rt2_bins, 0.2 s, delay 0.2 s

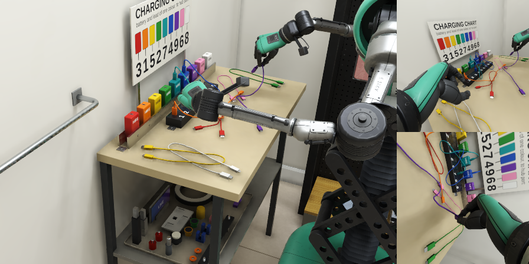R 446 -195 118, 28 -42 -87, 85 53 1, 0, tips 16 41 125, 18 52 126, 6 45 62, -10 43 56, -22 42 51. L 464 301 162, 7 -62 -78, -79 45 -42, 14, tips 15 -26 125, 15 -68 125, 6 -44 74, -10 -40 66, -22 -39 60. Base. Camera 32 1378 744, 33 -80 -50, -92 -40 4

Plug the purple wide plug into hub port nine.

0 116 127 115 128 127 115 255 128 128 128 128 128 128 128 128 128 128 128 128 128 128 128 128 128 128 128 128 128 218 128 128 128 128 128 128 128 128 128 128 128 128 128 128 128 128 128 128
